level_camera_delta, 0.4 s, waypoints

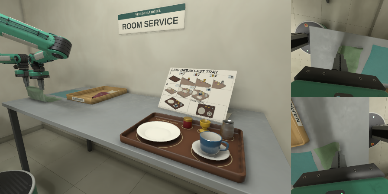R -755 219 1085, 0 100 1, -52 1 -85, 2. L -952 219 1203, 0 100 0, 51 0 86, 2. Base. Camera 335, 0 25 97, 100 0 0

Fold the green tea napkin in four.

R498504497500500500498 L498504497500500500498 B500500500
